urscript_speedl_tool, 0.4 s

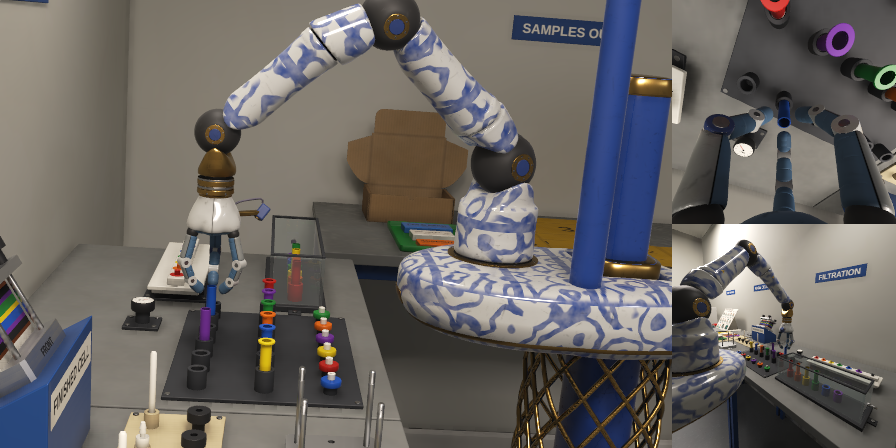R -174 430 1469, 1 100 1, 5 1 -100, 30, tips 0 -23 146, 20 12 146, -20 11 147. Base. Camera 512, 2 21 98, 100 -7 0

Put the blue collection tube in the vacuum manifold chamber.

speedl(in_tool([0.001, 0.001, 0.008, 0.00, 0.00, 0.00]), a=5)
rq_move(201)
set_thumb([0.000, 0.000, 0.000])
set_index([0.000, 0.000, 0.000])
set_middle([0.000, 0.000, 0.000])
set_base([0.000, 0.000, 0.000])
